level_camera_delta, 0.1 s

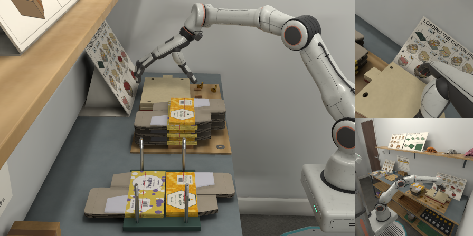R -38 678 1775, 0 100 -5, -100 0 0, 136, tips 21 -42 160, 30 173 159, 6 174 160, -18 174 155, -41 170 127. Base. Camera 759, 0 42 91, 100 -1 0

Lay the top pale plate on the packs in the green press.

R502520498501501500500t500500500i500501500m500501500l500500500 B500500500
